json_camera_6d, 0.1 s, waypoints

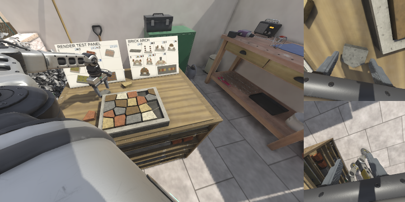R 490 246 165, 0 69 73, 13 72 -68, 58. L -321 -69 671, 0 68 73, -34 69 -64, 73. Base. Head 37 47. Camera 496, 0 -68 -73
{"right": {"position": [0.490, 0.246, 0.165], "rotation": [0.992, -0.092, 0.085, 0.125, 0.722, -0.680], "gripper": 0.058}, "left": {"position": [-0.321, -0.069, 0.671], "rotation": [0.941, 0.248, -0.229, -0.337, 0.687, -0.643], "gripper": 0.073}, "base": [0.000, 0.000, 0.000], "head": [0.648, 0.821]}

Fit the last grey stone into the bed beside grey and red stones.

{"right": {"position": [0.490, 0.246, 0.165], "rotation": [0.992, -0.092, 0.085, 0.125, 0.722, -0.680], "gripper": 0.058}, "left": {"position": [-0.322, -0.062, 0.679], "rotation": [0.937, 0.260, -0.234, -0.349, 0.683, -0.641], "gripper": 0.073}, "base": [0.000, 0.000, 0.000], "head": [0.640, 0.821]}
